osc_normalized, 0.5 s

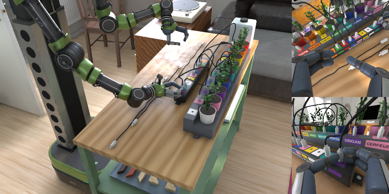R 650 66 856, 87 50 -6, 50 -86 6, 6, tips 0 -10 127, 12 13 131, -12 12 132. L 532 353 946, 81 -24 -54, -47 -81 -35, 27, tips 0 22 130, 12 -22 131, -12 -22 131. Base. Camera 1040 -932 1627, -41 68 -61, 88 47 -6

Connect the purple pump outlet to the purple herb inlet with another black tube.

[-0.054, -0.029, 0.015, 0.000, 0.000, 0.000, 0.63, 0.000, -0.066, 0.012, 0.000, 0.033, -0.004, 0.000, 0.047, -0.004, 0.003, 0.000, -0.002, 0.000, 0.000, 0.000, 0.57, 0.000, 0.000, 0.000, 0.000, 0.000, 0.000, 0.000, 0.000, 0.000, 0.000, 0.000, 0.000]
